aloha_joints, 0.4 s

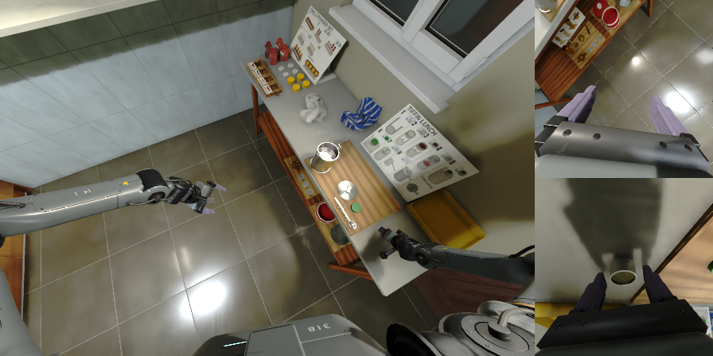R joints 22 75 -105 84 9 -27 138, 196 -611 31, 28 -32 -90, 74 67 0, 64. L joints 94 42 -136 104 -26 5 -161, 443 170 228, 4 -40 -91, -77 57 -28, 94. Torso joints 645. Base. Camera 216 -9 953, 37 -6 -93, -15 -99 0
[1.642, 0.727, -2.365, 1.810, -0.455, 0.080, -2.813, 1.00, 0.384, 1.308, -1.827, 1.459, 0.156, -0.479, 2.405, 0.68, 0.645, 0.000, 0.000, 0.000]

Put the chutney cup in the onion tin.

[1.642, 0.727, -2.365, 1.810, -0.455, 0.080, -2.813, 1.00, 0.380, 1.301, -1.825, 1.447, 0.156, -0.475, 2.408, 0.26, 0.645, 0.000, 0.000, 0.000]
